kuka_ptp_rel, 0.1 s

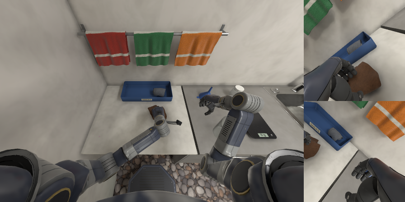R joints 37 21 -11 117 24 -104 -21, 435 -305 490, 0 0 -100, 99 14 0, 43, tips 15 18 124, 21 75 125, 4 76 125, -13 76 122, -28 78 109. L joints -18 17 -39 81 -39 -69 68, 484 -57 335, 29 2 -96, -95 -5 -30, 42, tips 15 -18 124, 21 -75 125, 4 -76 125, -12 -76 122, -27 -78 110. Torso joints 753. Base. Head 0 52. Camera 108 -1 985, 62 0 -79, 0 -100 0

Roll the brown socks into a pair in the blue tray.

R: GRIP(42.4)
L: PTP_REL {A1 -0.36, A2 0.03, A3 -0.07, A4 -1.39, A5 -0.77, A6 0.35, A7 1.70}
L: GRIP(42.4)
